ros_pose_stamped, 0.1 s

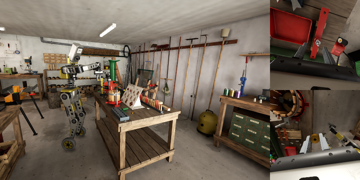R 451 -128 1099, 0 0 -100, -71 -71 0, 29. L 435 516 914, 0 0 -100, -52 86 0, 54. Base. Camera 1008 -1834 1346, -3 98 -21, 100 4 3
right_pose: {position: {x: 0.4506, y: -0.1279, z: 1.0991}, orientation: {x: 0.924, y: -0.381, z: 0.000, w: 0.000}}
right_gripper: {position: 0.0287}
left_pose: {position: {x: 0.4352, y: 0.5165, z: 0.9138}, orientation: {x: -0.268, y: 0.963, z: 0.000, w: 0.002}}
left_gripper: {position: 0.0536}
base: {forward: 0.0000, left: 0.0000, turn_left: 0.000}

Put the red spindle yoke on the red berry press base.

right_pose: {position: {x: 0.4505, y: -0.1278, z: 1.0994}, orientation: {x: 0.924, y: -0.382, z: 0.000, w: 0.000}}
right_gripper: {position: 0.0000}
left_pose: {position: {x: 0.4321, y: 0.5227, z: 0.9028}, orientation: {x: -0.272, y: 0.962, z: 0.002, w: -0.002}}
